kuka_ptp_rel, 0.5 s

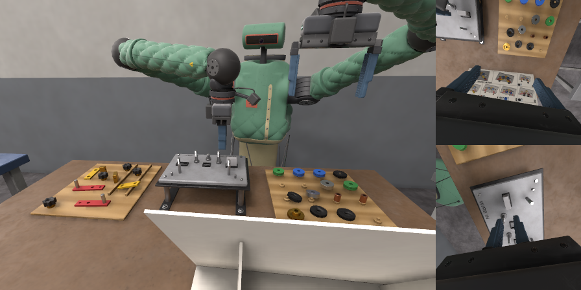R joints 115 34 -106 103 109 -84 -33, 754 -75 150, 0 -1 -100, 99 15 0, 22. L joints 121 31 -104 80 -65 97 -132, 859 149 320, 0 0 -100, 0 100 0, 110. Torso joints 532. Camera 1300 45 376, -90 -22 -38, -23 97 -1

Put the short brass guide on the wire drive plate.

R: PTP_REL {A1 0.86, A2 11.69, A3 -1.78, A4 2.24, A5 -2.31, A6 -2.18, A7 -8.48}
L: PTP_REL {A1 -0.10, A2 0.04, A3 -0.04, A4 0.05, A5 -0.05, A6 -0.11, A7 -0.01}
SET_torso({t1 1.5})
